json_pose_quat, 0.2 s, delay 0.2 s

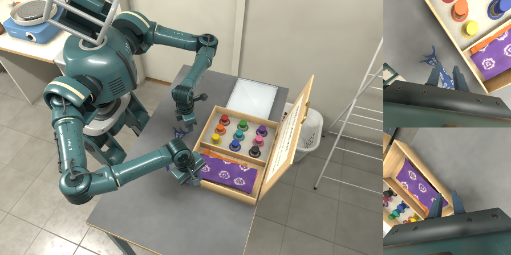R 503 -220 141, 20 10 -97, -46 -87 -18, 23. L 378 11 130, 2 10 -100, 65 -76 -6, 29. Base. Camera 722 -656 1091, -27 55 -79, 92 39 -5
{"right": {"position": [0.503, -0.220, 0.141], "rotation": [0.072, -0.963, 0.243, -0.085], "gripper": 0.023}, "left": {"position": [0.378, 0.011, 0.130], "rotation": [0.042, -0.937, -0.347, -0.025], "gripper": 0.029}, "base": [0.000, 0.000, 0.000]}

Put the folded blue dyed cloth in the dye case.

{"right": {"position": [0.445, -0.212, 0.139], "rotation": [0.055, -0.944, 0.322, -0.051], "gripper": 0.024}, "left": {"position": [0.364, 0.036, 0.113], "rotation": [0.023, -0.903, -0.429, -0.004], "gripper": 0.030}}
